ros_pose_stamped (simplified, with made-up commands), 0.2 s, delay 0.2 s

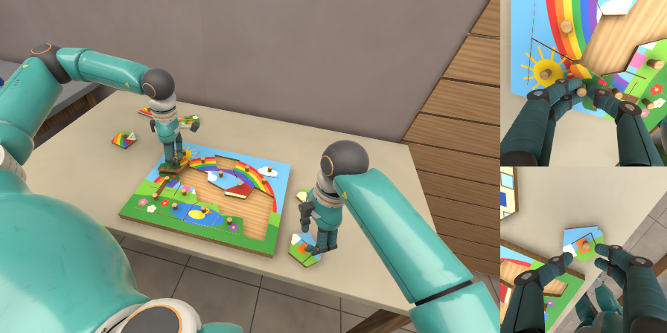R 451 -302 827, 0 0 -100, -61 -79 0, 30, tips 0 -24 145, 12 24 147, -12 23 147. L 450 136 818, 0 0 -100, -80 -60 0, 2, tips 0 11 146, 12 -11 147, -12 -6 146. Base. Camera 124 -325 1325, 61 37 -70, 56 -82 6
right_pose: {position: {x: 0.4513, y: -0.3024, z: 0.8272}, orientation: {x: 0.946, y: -0.324, z: -0.002, w: 0.001}}
right_gripper: {position: 0.0303}
right_thumb: {thumb_x: 0.0000, thumb_y: -0.0240, thumb_z: 0.1453}
right_index: {index_x: 0.0115, index_y: 0.0236, index_z: 0.1467}
right_middle: {middle_x: -0.0115, middle_y: 0.0233, middle_z: 0.1466}
left_pose: {position: {x: 0.4497, y: 0.1363, z: 0.8181}, orientation: {x: 0.894, y: -0.448, z: -0.002, w: 0.001}}
left_gripper: {position: 0.0025}
left_thumb: {thumb_x: 0.0000, thumb_y: 0.0113, thumb_z: 0.1455}
left_index: {index_x: 0.0115, index_y: -0.0106, index_z: 0.1468}
left_middle: {middle_x: -0.0115, middle_y: -0.0059, middle_z: 0.1463}
base: {forward: 0.0000, left: 0.0000, turn_left: 0.000}

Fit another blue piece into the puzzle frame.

right_pose: {position: {x: 0.4516, y: -0.3033, z: 0.8264}, orientation: {x: 0.946, y: -0.324, z: -0.001, w: 0.002}}
right_gripper: {position: 0.0309}
right_thumb: {thumb_x: 0.0000, thumb_y: -0.0235, thumb_z: 0.1452}
right_index: {index_x: 0.0115, index_y: 0.0237, index_z: 0.1467}
right_middle: {middle_x: -0.0115, middle_y: 0.0228, middle_z: 0.1466}
left_pose: {position: {x: 0.4489, y: 0.1357, z: 0.8161}, orientation: {x: 0.893, y: -0.450, z: 0.001, w: 0.004}}
left_gripper: {position: 0.0006}
left_thumb: {thumb_x: 0.0000, thumb_y: 0.0100, thumb_z: 0.1451}
left_index: {index_x: 0.0115, index_y: -0.0099, index_z: 0.1463}
left_middle: {middle_x: -0.0115, middle_y: -0.0052, middle_z: 0.1459}
